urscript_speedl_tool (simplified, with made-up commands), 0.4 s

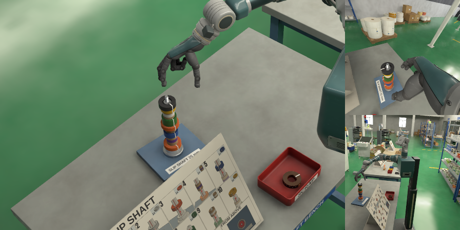R -72 1143 1193, -8 89 -45, -99 -1 15, 80, tips 15 -2 124, 24 92 125, 6 95 125, -10 40 66, -22 39 60. Base. Camera 1396, -6 73 68, 100 8 0

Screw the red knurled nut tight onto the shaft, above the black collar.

speedl(in_tool([-0.069, -0.122, 0.086, 0.24, -0.27, -0.61]), a=5)
rq_move(136)
set_thumb([0.003, 0.059, -0.003])
set_index([0.000, -0.032, -0.001])
set_middle([0.000, -0.034, -0.004])
set_ring([0.000, 0.000, -0.004])
set_little([0.000, 0.000, -0.004])
set_base([0.000, 0.000, 0.000])
